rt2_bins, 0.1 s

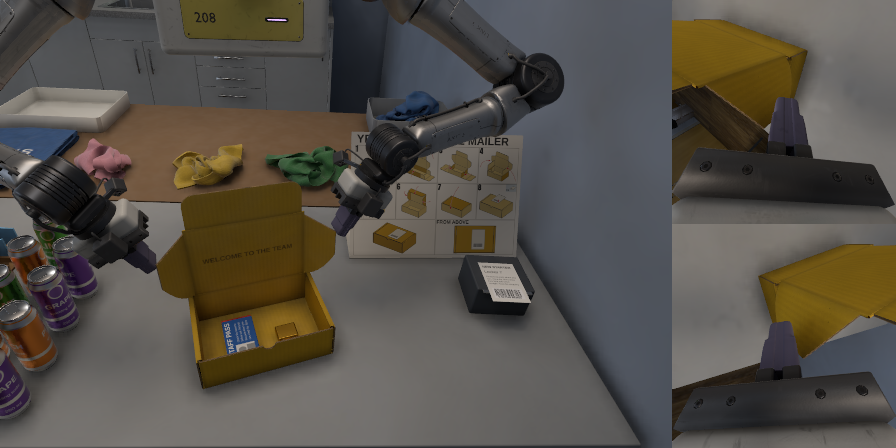R 347 -171 189, -11 49 -87, -19 85 50, 0. L 274 166 192, 10 -49 -87, -19 84 -50, 0. Base. Camera 907 42 664, -80 14 -59, 14 99 6

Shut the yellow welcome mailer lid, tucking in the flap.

0 126 132 128 128 128 129 255 127 122 128 128 128 128 255 128 128 128
